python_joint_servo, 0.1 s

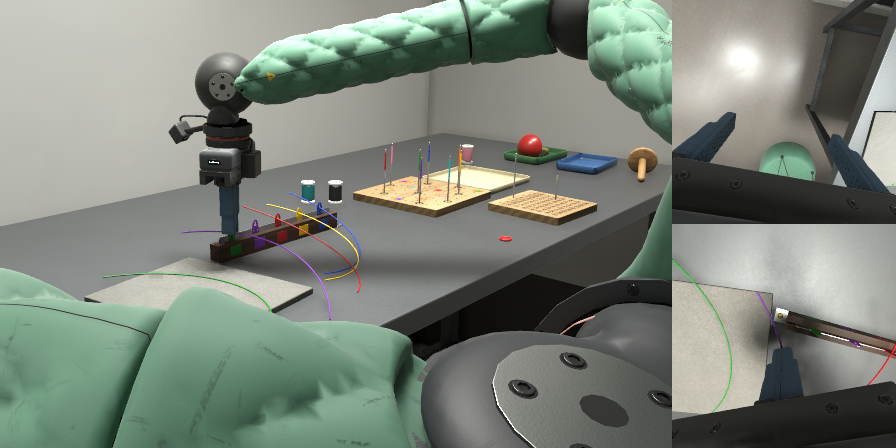R joints 115 36 -119 88 -70 77 12, 878 -208 65, 1 0 -100, 54 -84 0, 0. L joints 104 40 -92 86 100 -98 46, 876 236 169, 0 0 -100, 0 -100 0, 110. Torso joints 452. Camera -42 476 398, 69 -67 -28, -70 -72 1
right.servo_j([2.004, 0.622, -2.078, 1.539, -1.215, 1.338, 0.216])
right.gripper.move(0.000)
left.servo_j([1.823, 0.703, -1.606, 1.492, 1.746, -1.707, 0.798])
left.gripper.move(0.110)
torso.move(0.452)

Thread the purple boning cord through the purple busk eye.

right.servo_j([2.046, 0.717, -2.121, 1.614, -1.228, 1.331, 0.337])
left.servo_j([1.822, 0.702, -1.607, 1.491, 1.745, -1.707, 0.797])
